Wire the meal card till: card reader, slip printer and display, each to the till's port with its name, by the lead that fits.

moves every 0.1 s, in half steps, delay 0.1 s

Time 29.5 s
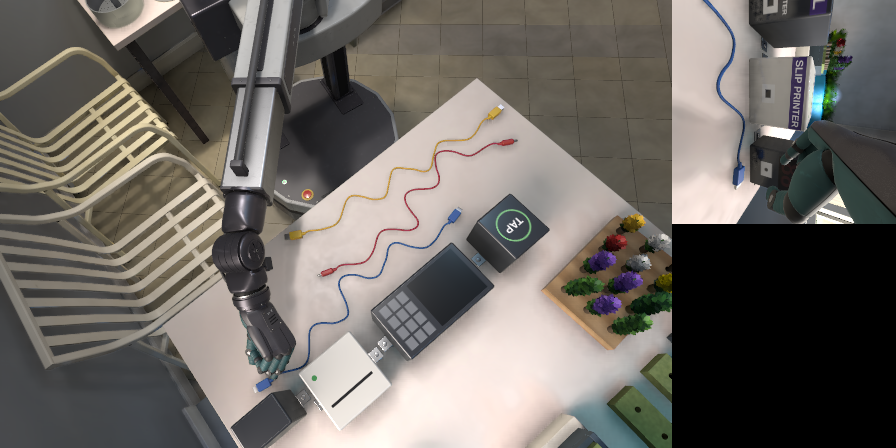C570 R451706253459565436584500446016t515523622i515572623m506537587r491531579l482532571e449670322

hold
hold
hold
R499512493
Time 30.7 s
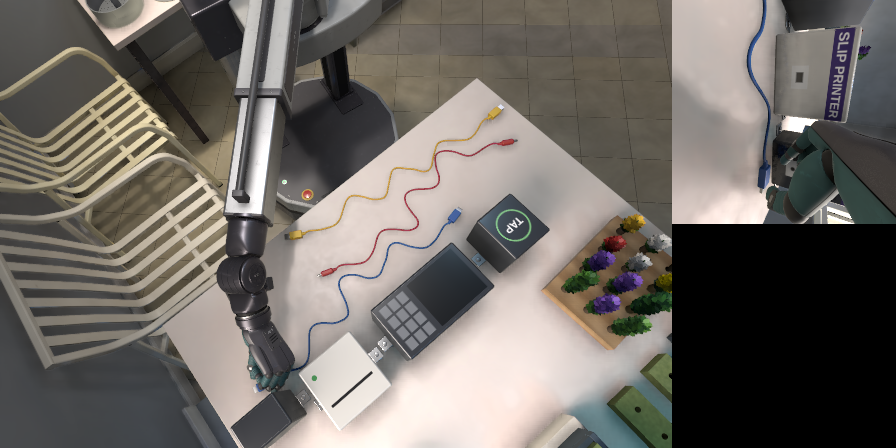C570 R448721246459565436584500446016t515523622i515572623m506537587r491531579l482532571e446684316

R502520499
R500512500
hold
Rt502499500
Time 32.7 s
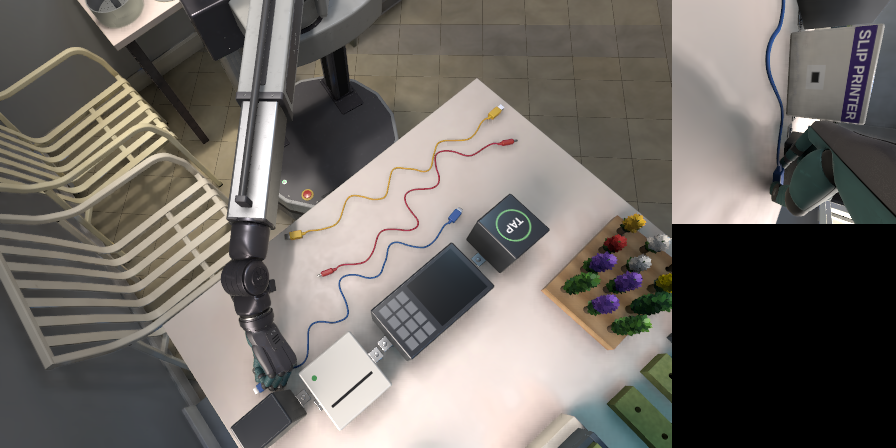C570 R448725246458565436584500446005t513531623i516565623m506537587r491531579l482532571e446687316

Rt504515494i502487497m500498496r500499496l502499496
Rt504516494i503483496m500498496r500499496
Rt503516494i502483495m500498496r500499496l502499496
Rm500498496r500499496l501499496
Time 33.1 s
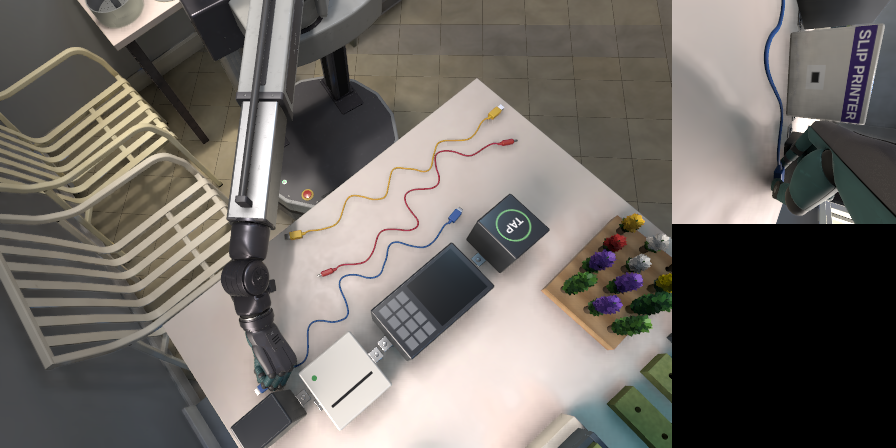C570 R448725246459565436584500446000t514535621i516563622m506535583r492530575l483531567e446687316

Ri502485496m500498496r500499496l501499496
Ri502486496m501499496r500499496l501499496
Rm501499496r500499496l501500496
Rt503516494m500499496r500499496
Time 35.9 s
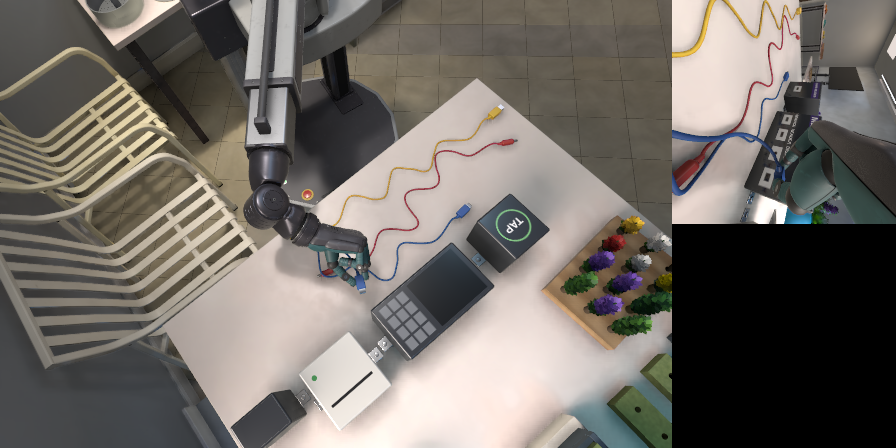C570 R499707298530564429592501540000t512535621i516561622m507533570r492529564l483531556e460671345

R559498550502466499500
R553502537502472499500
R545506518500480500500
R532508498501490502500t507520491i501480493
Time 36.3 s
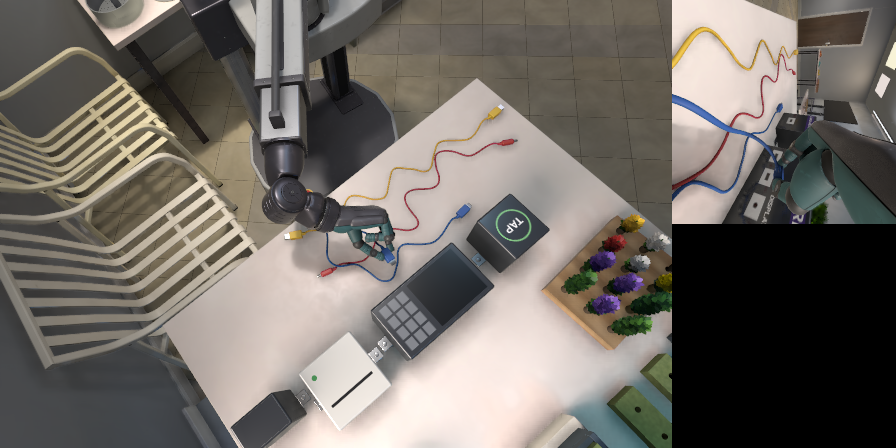C570 R512707308546564438580500560000t512535621i519561622m507533570r492529564l483531556e467671345

R518506491503496500500t506513495i499488496
R507502492502498499500t506508498i498493498
R500502497
hold
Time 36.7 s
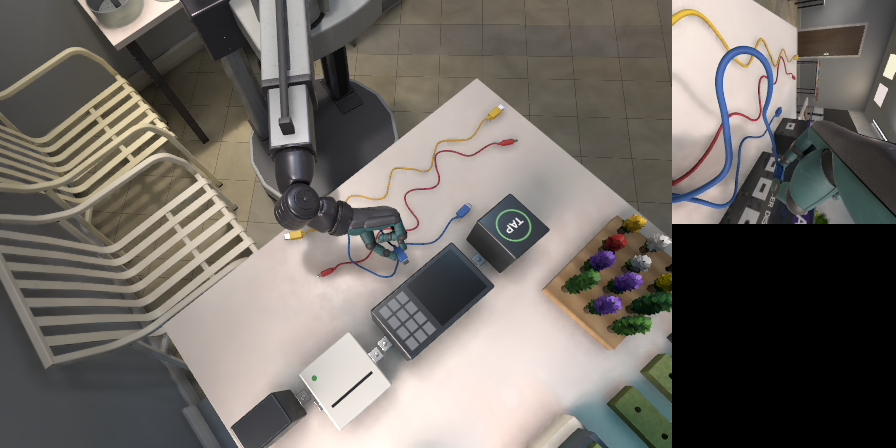C570 R515707307548565440578500563000t515534622i516562622m507533570r492529564l483531556e469672343

Rt502510497
hold
hold
R499500498t500509497
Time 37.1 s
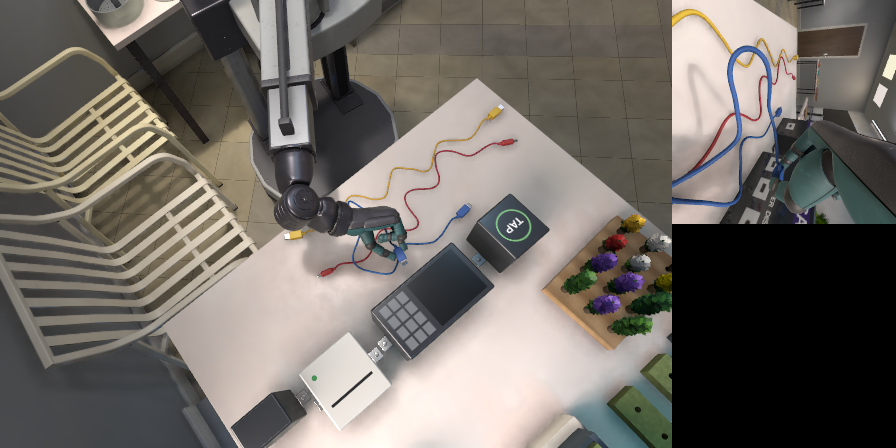C570 R515708307548564440578500563000t516534622i516562622m507533570r492529564l483531556e469672343

hold
hold
hold
hold
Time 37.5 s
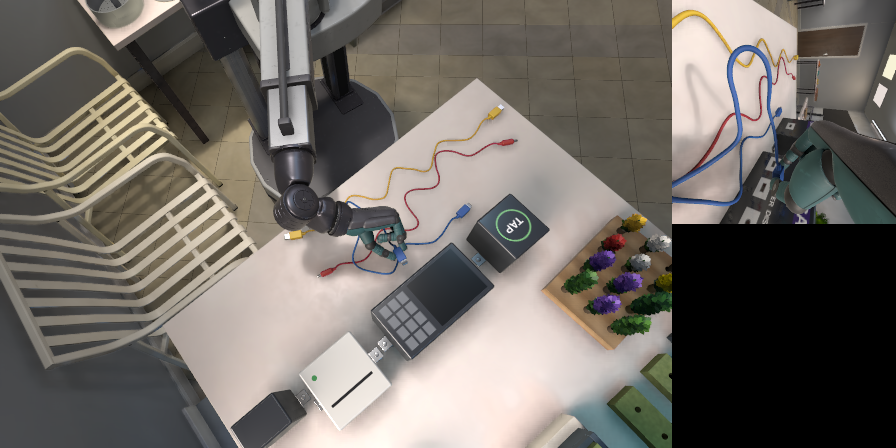C570 R515708307548564440578500563000t515534622i516563622m507533570r492529564l483531556e469672343

hold
hold
hold
Rt500508497
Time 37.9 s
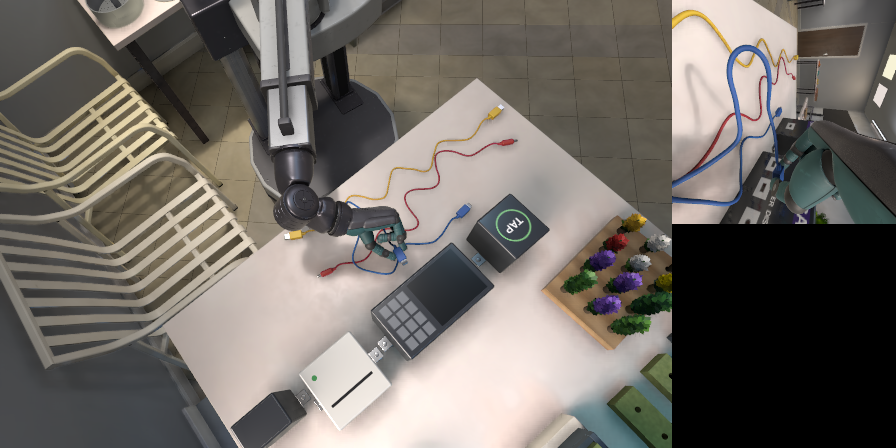C570 R515708307548564440578500563000t515534622i516563622m507533570r492529564l483531556e469672343

hold
hold
hold
hold
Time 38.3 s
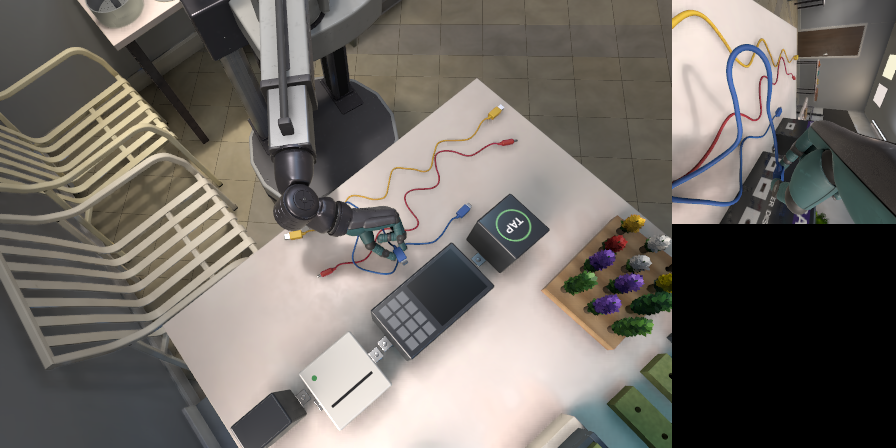C570 R515708307548564440578500563000t514534622i516562622m507533570r492529564l483531556e469672343

R503510495497494500500
R507520489496488501500
R510528484496484501500
R511532481496482501500
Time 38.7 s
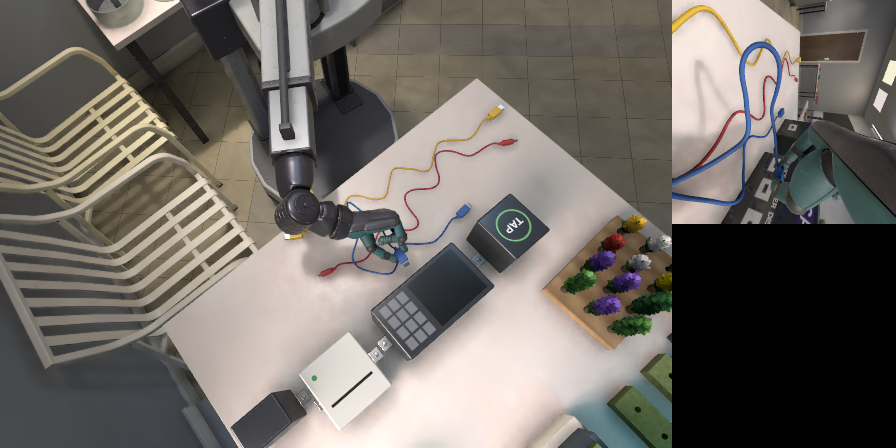C570 R516710306551563442574502567000t514534622i516562622m507533570r492529564l483531556e469675338

R510528484497484500500
R508520488497488500500
R503510495498492501500
hold
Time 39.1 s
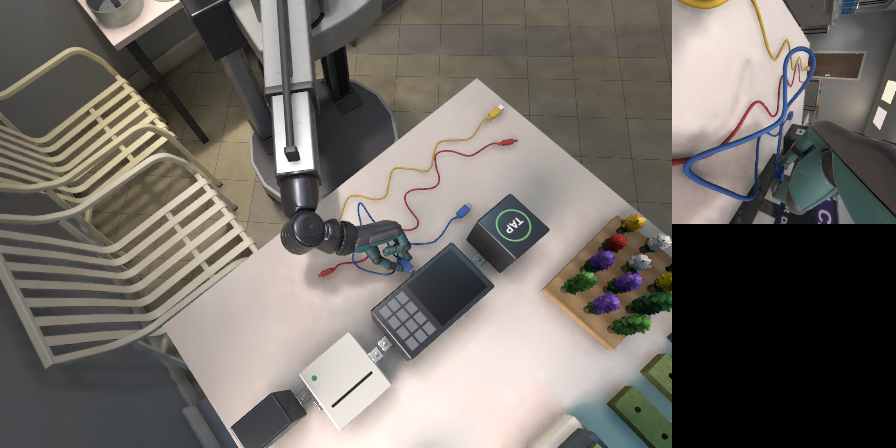C570 R518716303558562446566504575000t514534622i516562622m507533570r492529564l483531556e471679332

hold
hold
hold
hold
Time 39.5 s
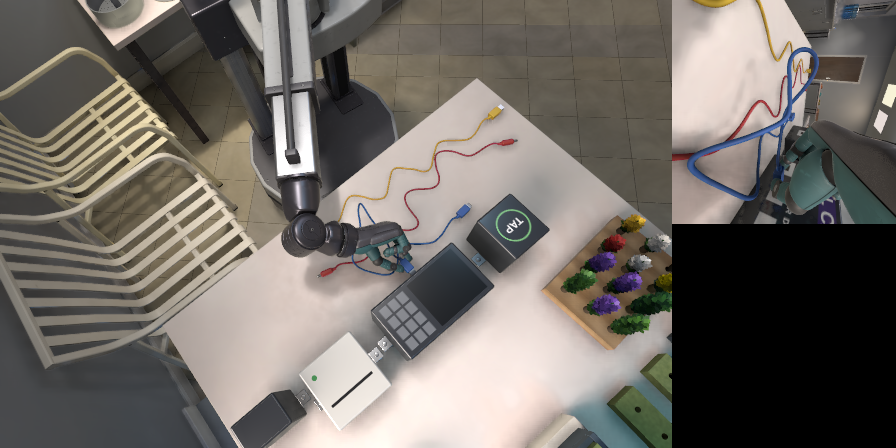C570 R518716303558562447566504575000t514534622i516562622m507533570r492529564l483531556e471679332

R502500496502504496500
R503502495502506493500
R507502492501504494500
R508502491501502494500t500508497i501491498
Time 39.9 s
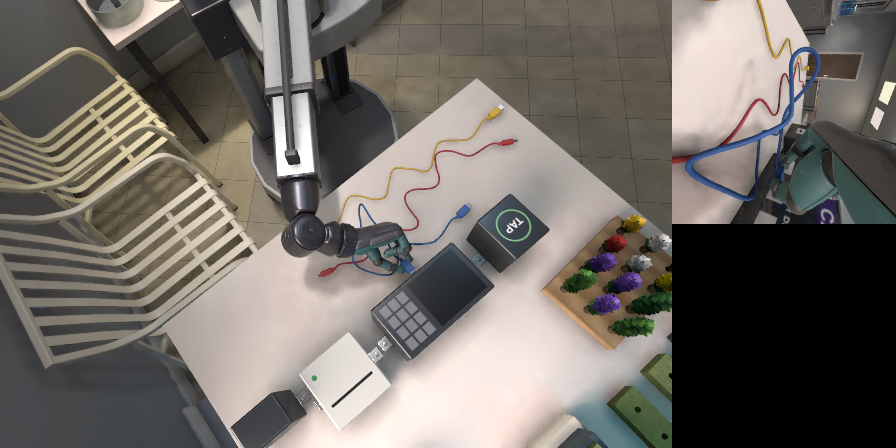C570 R519716303558561446568501574000t514534622i516562622m507533570r492529564l483531556e470680332

R510500490
R508500488
R507500492
R503502495500502500500t501511496i502489497
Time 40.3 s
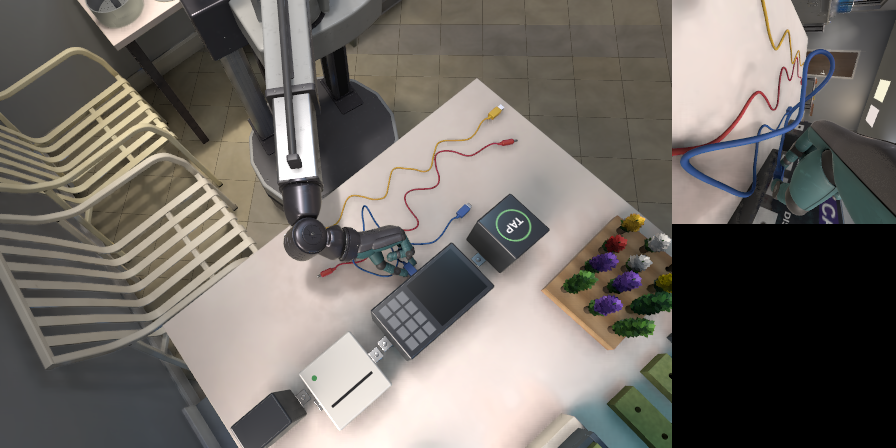C570 R520716301559560446568499573000t513534622i516562622m507533570r492529564l483531556e471681331

Rt501513496i502486497
Rt501515495i502484496
Rt502517493i503481494
Rt502520492i503480493
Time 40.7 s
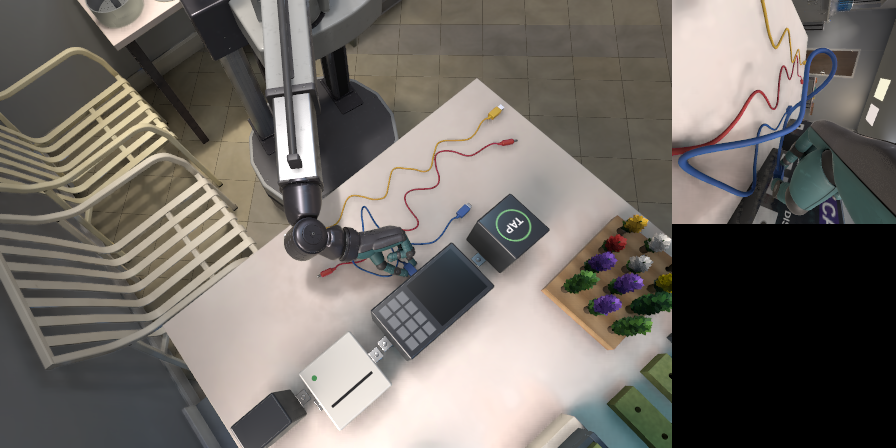C570 R520716301559560445569499573000t513534622i516561622m507533570r492529564l483531556e471681331

Rt502522491i503479493
R503502495t503526488i505475490
R507502492500502500500t503528487i505473489
R510502490t504530486i506470487
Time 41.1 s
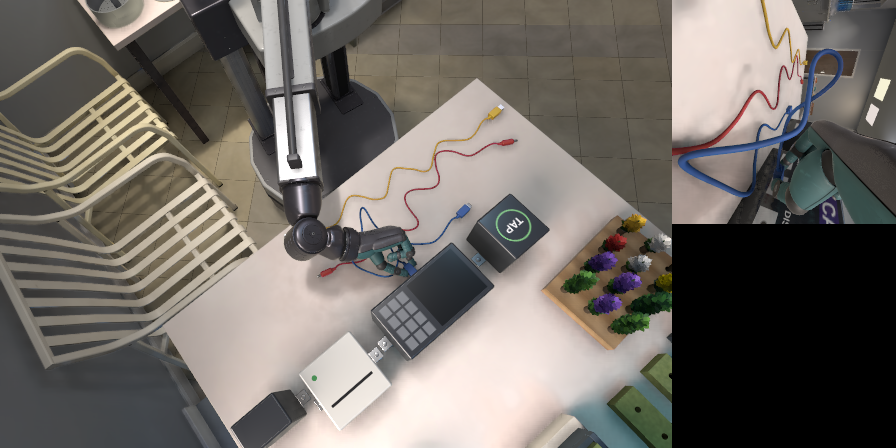C570 R520716301558560445569499573000t513535622i516561622m507533570r492529564l483531556e471681331

R510504487
R510504484498498501500
hold
hold
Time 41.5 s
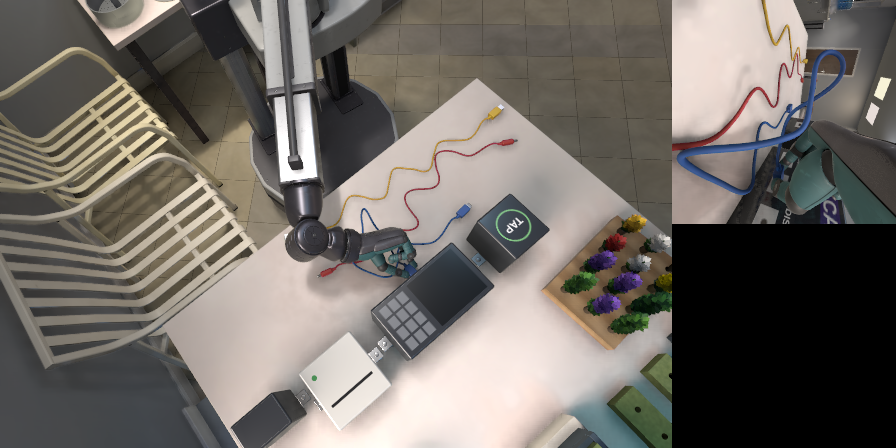C570 R521716300558560445569500573000t514535622i516561622m507533570r492529564l483531556e472681330

hold
hold
hold
R509504492500504500500
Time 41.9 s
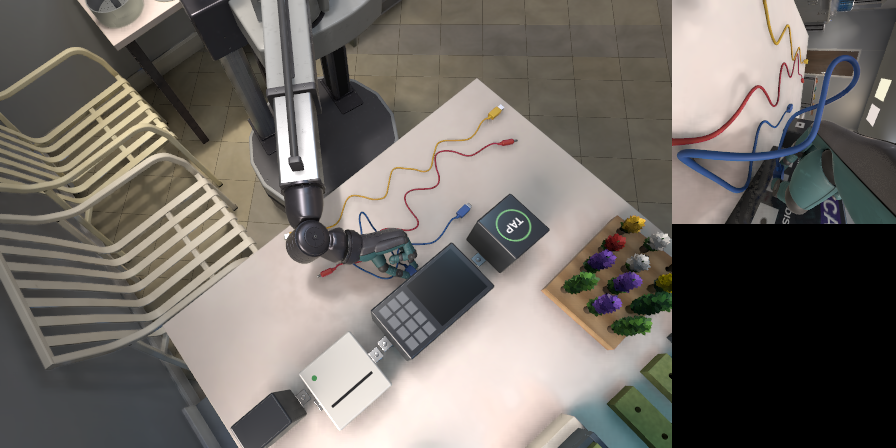C570 R521716300558560445569500573000t514535622i516561622m507533570r492529564l483531556e472681330

R511504491500506500500
R513504487
R513504484
Rt505532484i505472489
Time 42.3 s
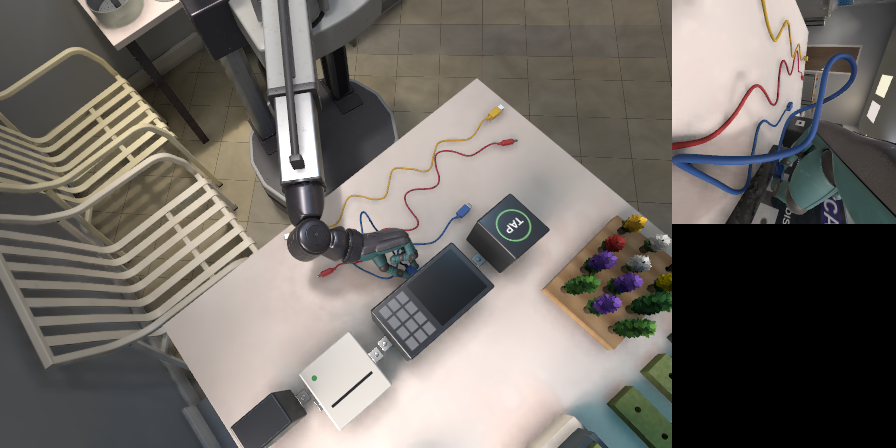C570 R522716299557560444570499571000t514535622i516561622m507533570r492529564l483531556e473681330

hold
hold
hold
hold
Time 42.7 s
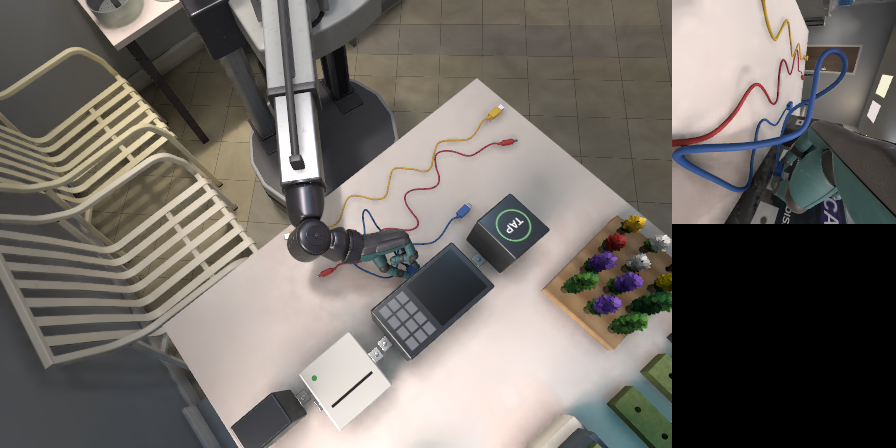C570 R521716299557560444570500571000t515537621i516562622m507533570r492529564l483531556e473681330

hold
hold
R509504492
R505504496499498498500
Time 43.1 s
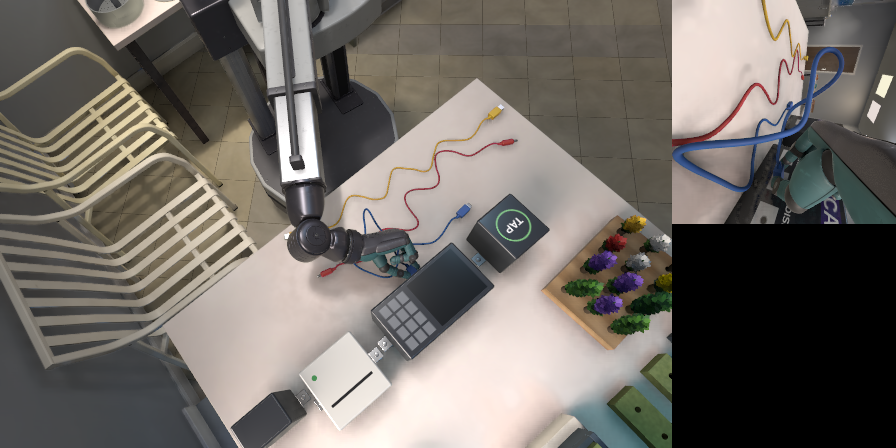C570 R521716299557560444570500571000t515537621i516562622m507533570r492529564l483531556e473681330

R502502499
R500502500500498500500
hold
R503500500
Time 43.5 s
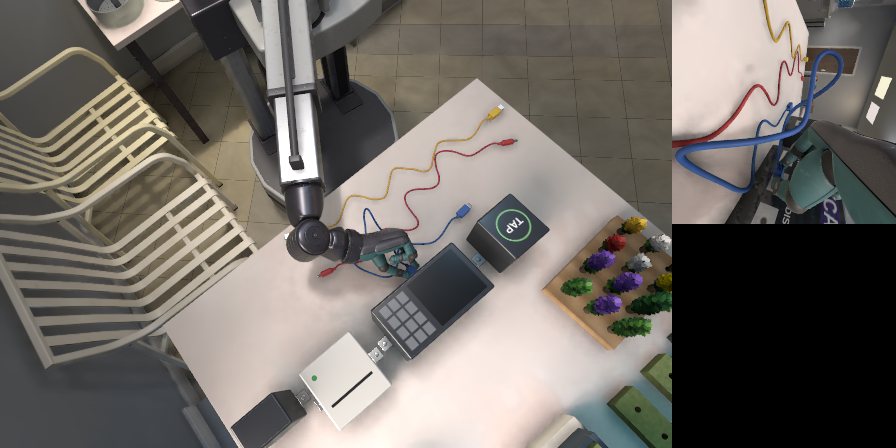C570 R521716300558560444570499572000t514537621i516562622m507533570r492529564l483531556e472681330

R503500500500498500500
hold
hold
hold
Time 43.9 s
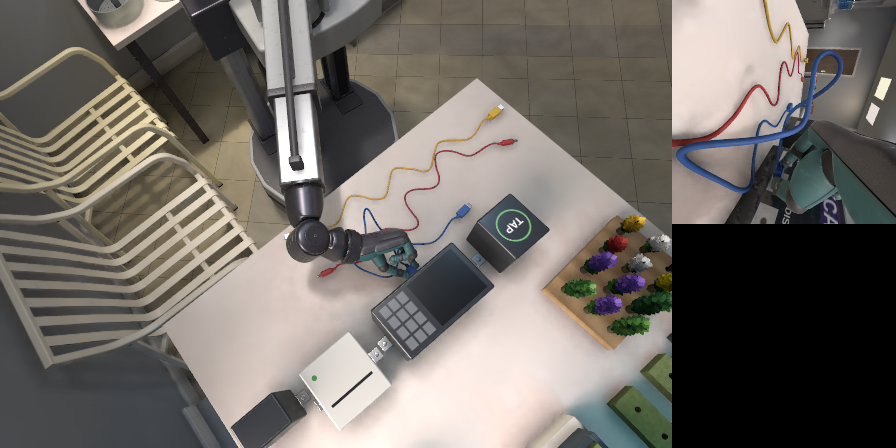C570 R521716300558559445569500572000t514536622i516562622m507533570r492529564l483531556e472681330

hold
hold
hold
hold
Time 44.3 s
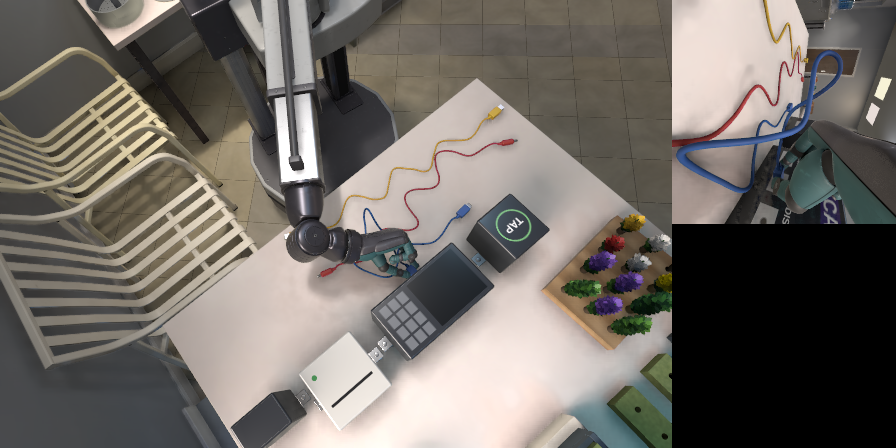C570 R521716300558559445569500572000t514536622i516562622m507533570r492529564l483531556e472681330

hold
hold
hold
hold
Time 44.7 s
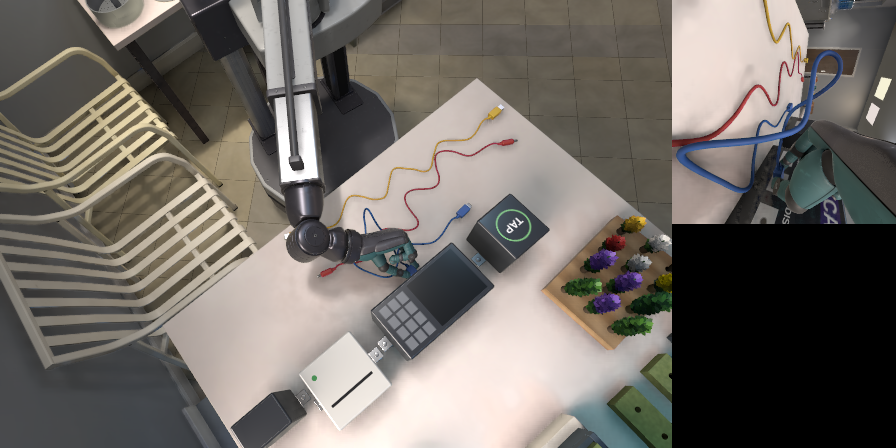C570 R521716300558559445569500572000t514536622i516562622m507533570r492529564l483531556e472681330

hold
hold
hold
hold
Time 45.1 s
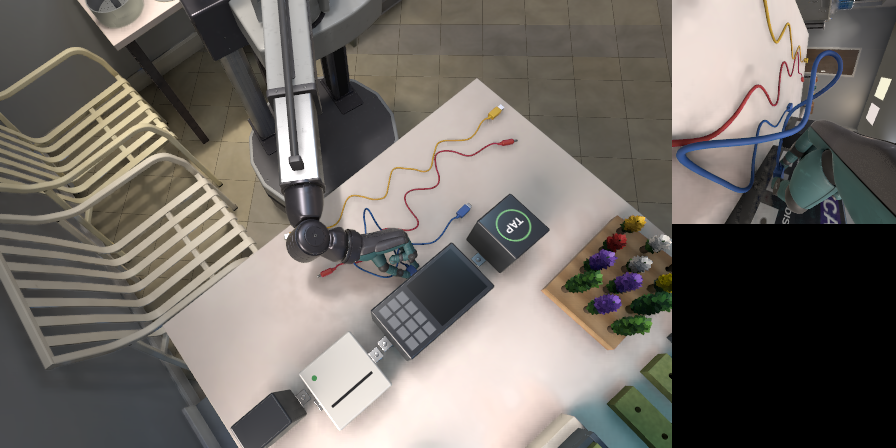C570 R521716300558559445569500572000t514536622i516562622m507533570r492529564l483531556e472681330

hold
hold
hold
hold
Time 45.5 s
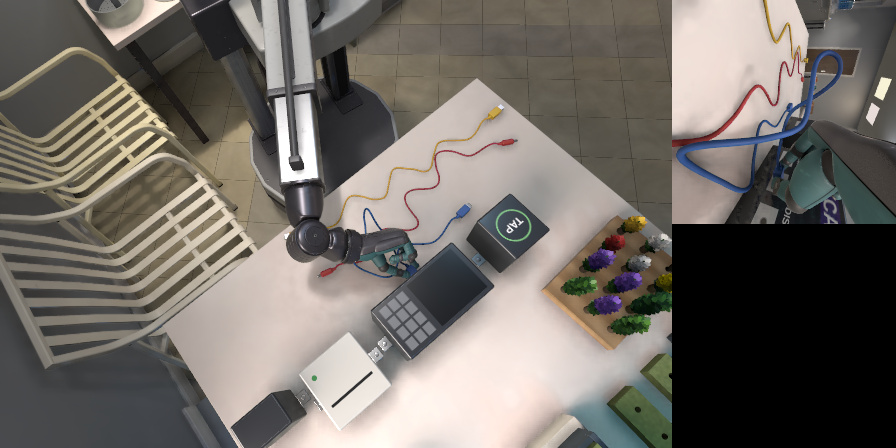C570 R521716300558559445569500572000t514536622i516562622m507533570r492529564l483531556e472681330

Rt506531484
hold
hold
hold
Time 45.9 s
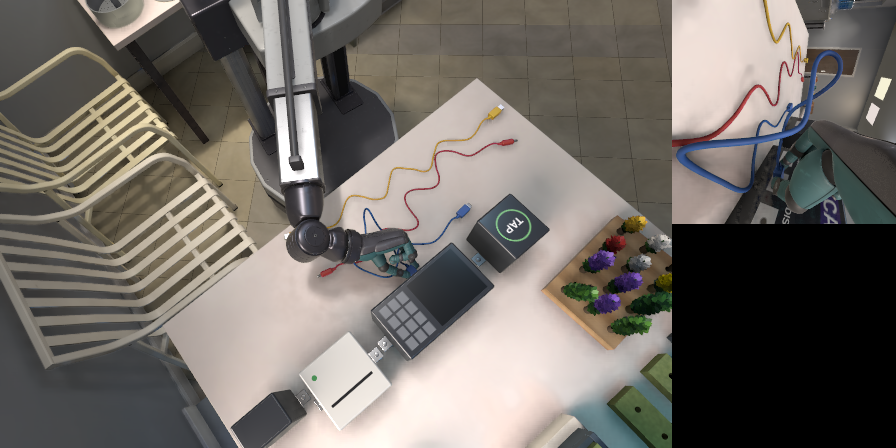C570 R521716300558559445569500572000t514536622i516562622m507533570r492529564l483531556e472681330

hold
hold
hold
hold
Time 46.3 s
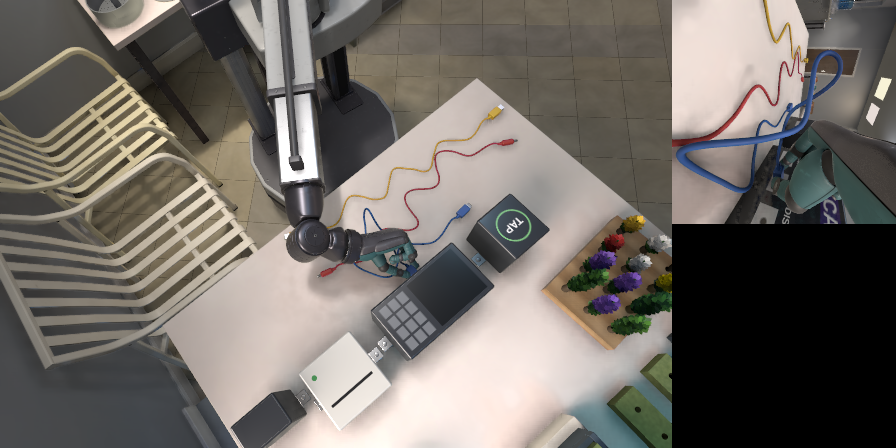C570 R521716300558559445569500572000t514536622i516562622m507533570r492529564l483531556e472681330

hold
hold
hold
hold
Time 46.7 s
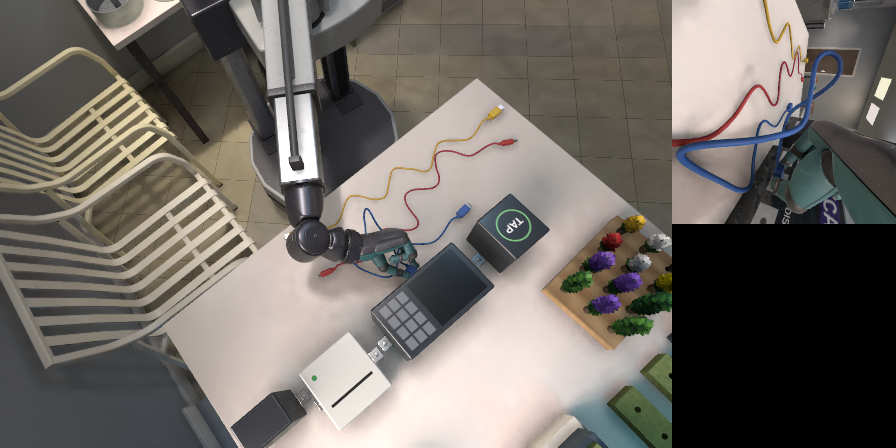C570 R521716300558559445569500572000t514536622i516562622m507533570r492529564l483531556e472681330

Rt504521491i503481494
Rt501505498i501495499r500500499
Rt500499500i500501500r500501500
Rr499500500
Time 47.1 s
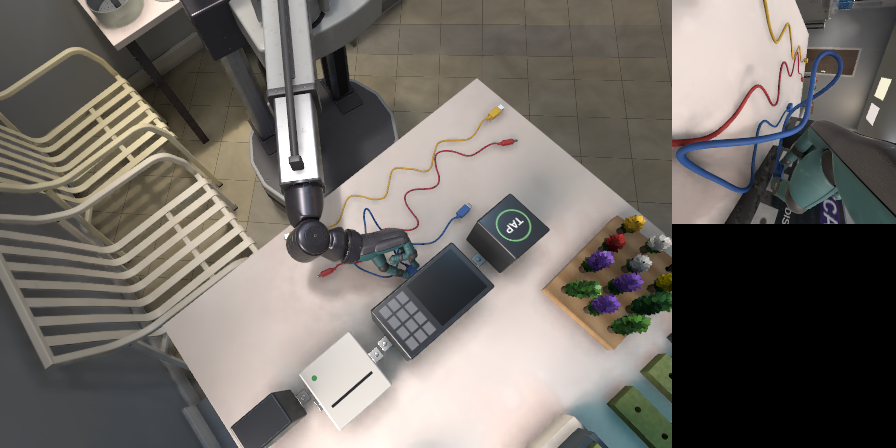C570 R521716300558559445569500572000t514535622i516563622m507533570r492529564l483531556e472681330

Rt500500499i500501500r499500500
Rt500500499r500499500
Rt500498500i499504501
Rt501492500i499507501m500500505r500500503l500499504
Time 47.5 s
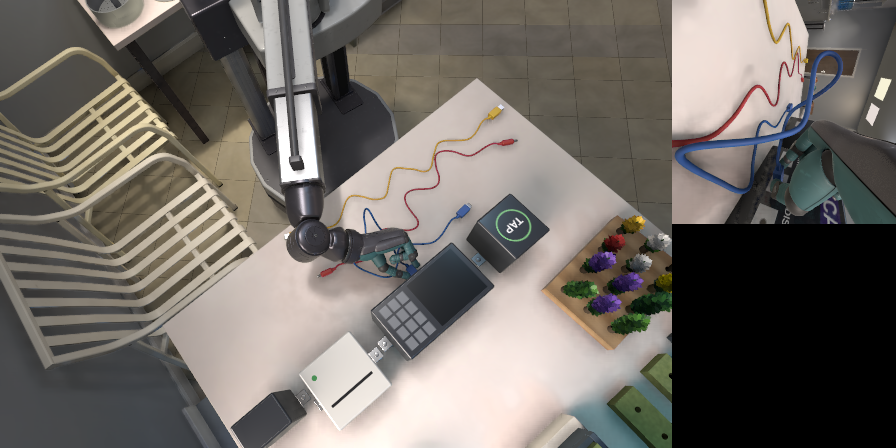C570 R521716300558559445569500572001t514533621i516564622m507533570r492529565l483530556e472681330

Rt501490500m500501506r499501506l500500508
Rt501493500m499502511l500500506
Rt500498500i500501500m500501505l500502509
Rm500500507r500501503
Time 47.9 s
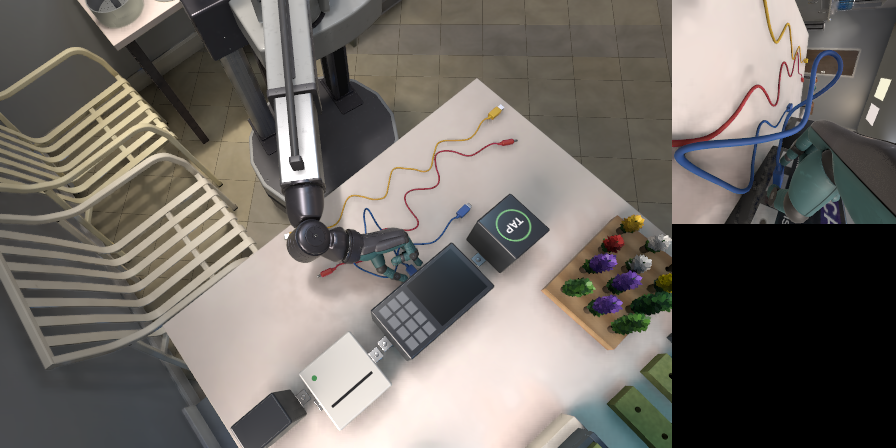C570 R521716300558559445569500572013t515524622i515571623m507534578r492529571l482530563e472681330

Ri500499500m500501506r500501503
Rr500501503l500502505
Rr500501503l500501502
Rm499502502r500501503l500501502
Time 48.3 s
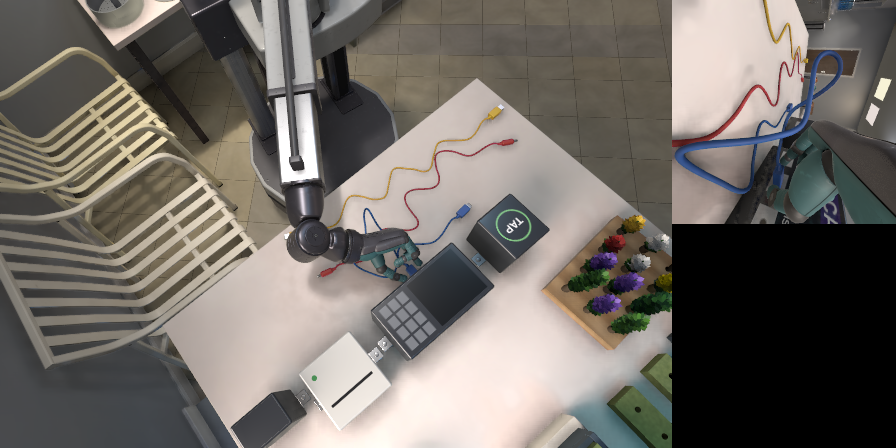C570 R521716300558559445569500572012t515525622i515570623m507535585r492531576l482532569e472681330

R501498502l501500502
R498486504
R493472508m500500501
R485462517
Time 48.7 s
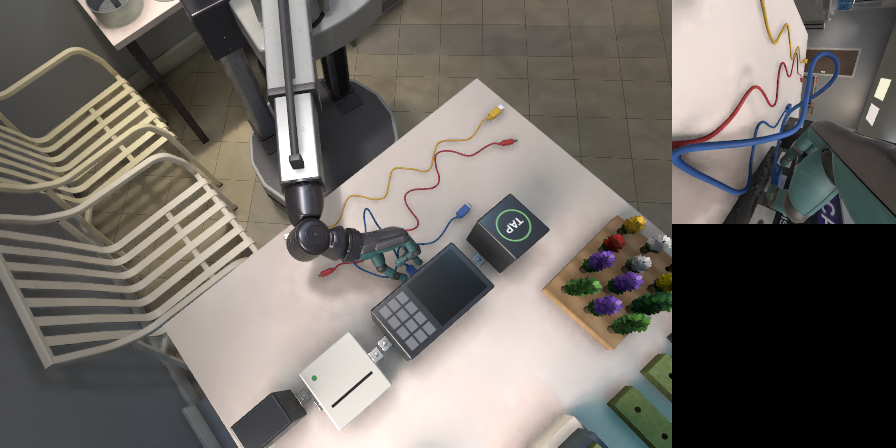C570 R521714301558559445569500572013t515525622i515570623m506536586r492532578l482532571e472678331

R480456523
R479456528
R477462526
R483474521
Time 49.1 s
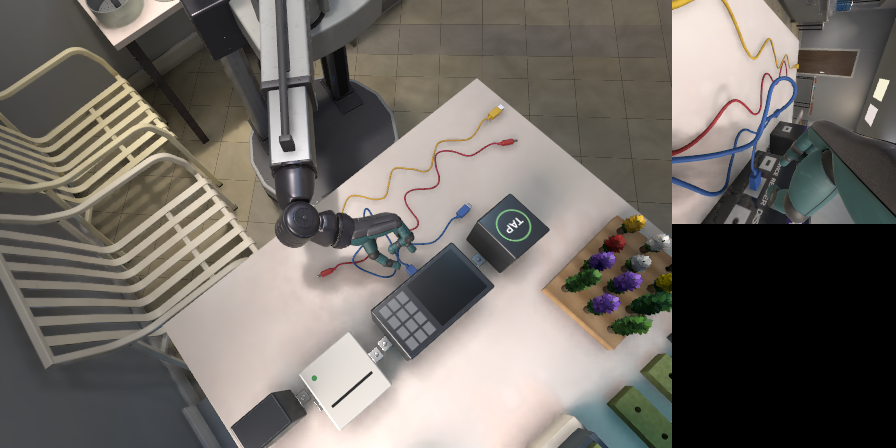C570 R517704306558559445569500572013t515525622i515570623m506536587r492532578l482532571e467671338

R490484513
R495492504
hold
hold
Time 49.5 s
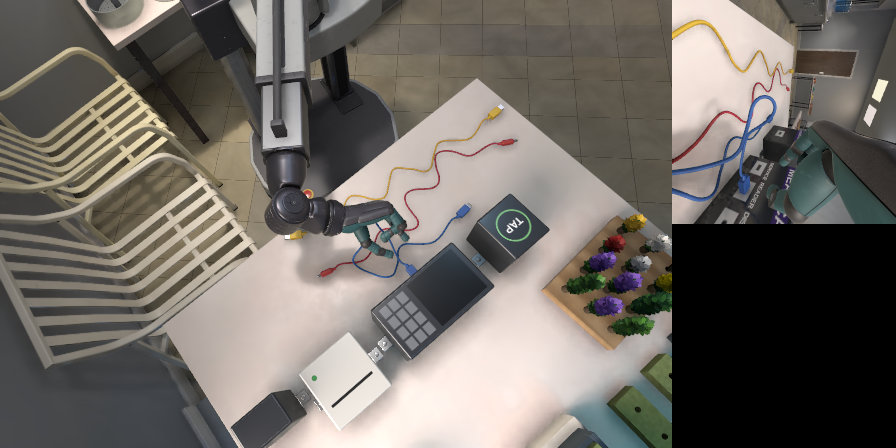C570 R514701309558559445569500572013t515525622i515570623m506536587r492532578l482532571e466669339

R500500500
B497503500
B490511500
B481521500
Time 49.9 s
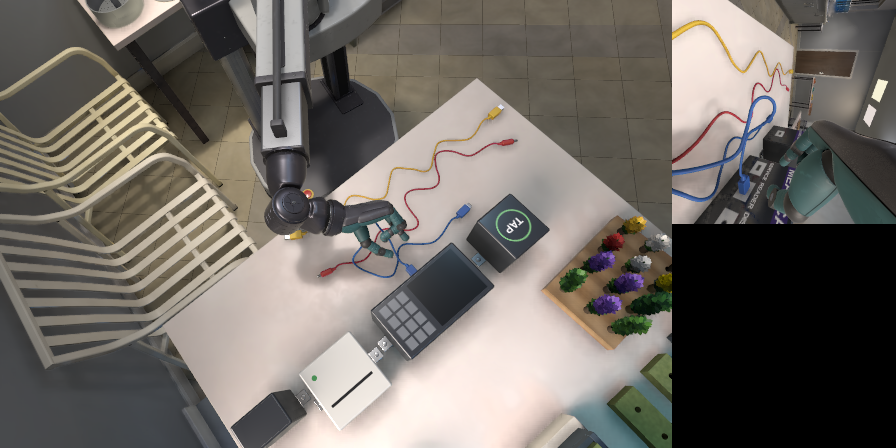C570 R515701310558560445569499572013t515525622i515570623m506536587r492532578l482532571e467669342

B474529500
B472531500
B474528500
B481521500
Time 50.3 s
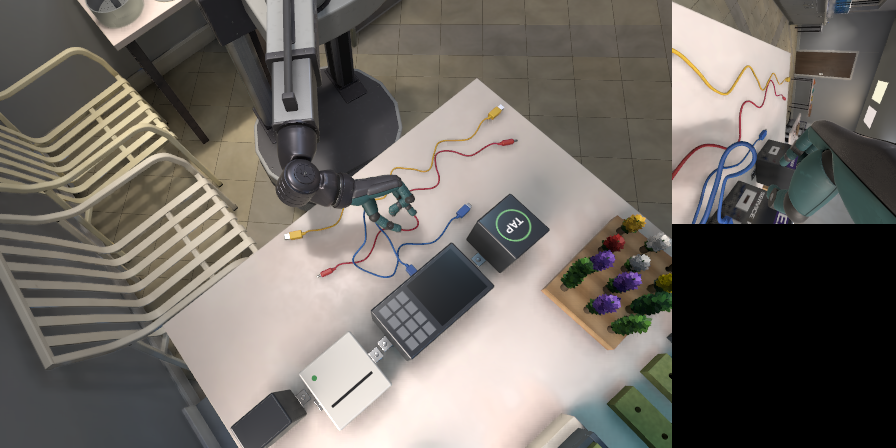C570 R520701327558559445569500572013t515525622i515570623m506536587r492532578l482532571e472669359

B491510500
hold
hold
hold
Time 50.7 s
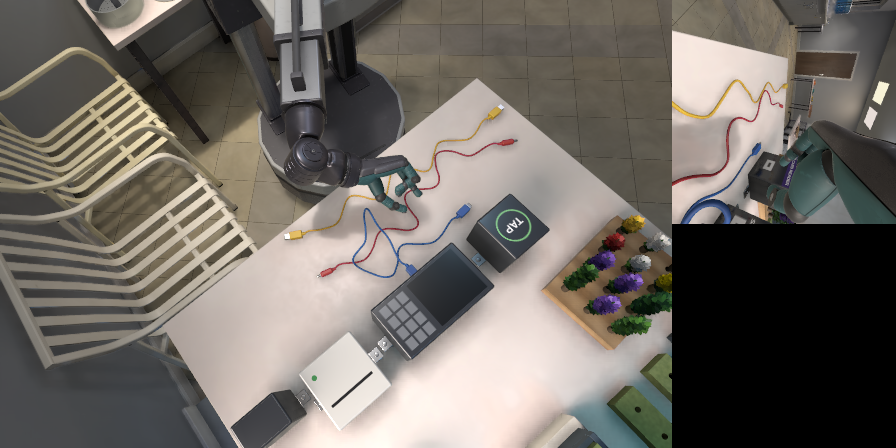C570 R522701331558560445569499572013t515525622i515570623m506536587r492532578l482532571e474669361

hold
hold
hold
hold
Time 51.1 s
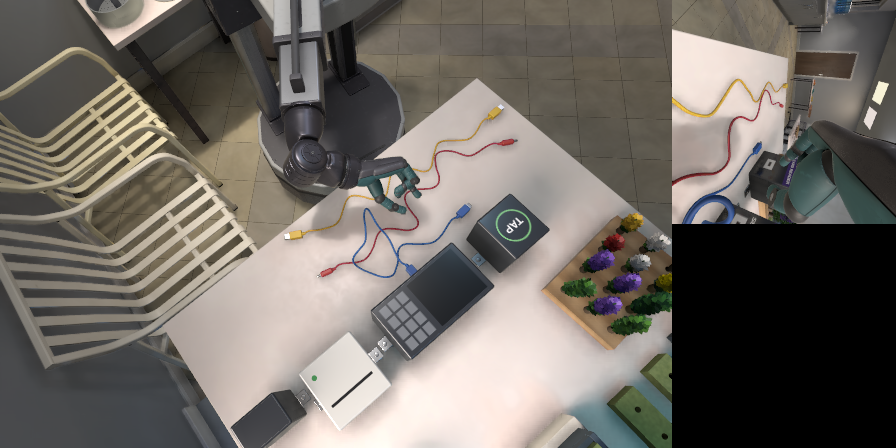C570 R522701331558559445569500572013t515525622i515570623m506536587r492532578l482532571e474669362

hold
hold
hold
hold
